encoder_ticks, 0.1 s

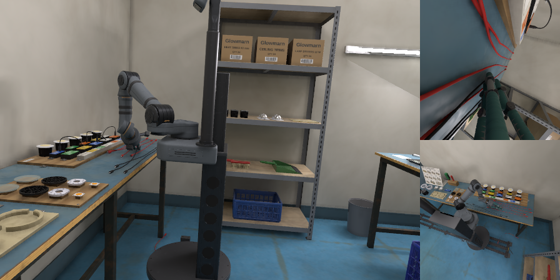R joints -52 91 52 131 -155 74 12, 386 -301 780, 7 -87 -49, 88 -18 44, 16. Torso joints 633. Base. Camera -142 1400 1124, 5 -99 -16, -100 -6 6
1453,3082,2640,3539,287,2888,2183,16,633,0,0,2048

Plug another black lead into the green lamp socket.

1454,3081,2642,3538,289,2885,2188,0,633,0,0,2048
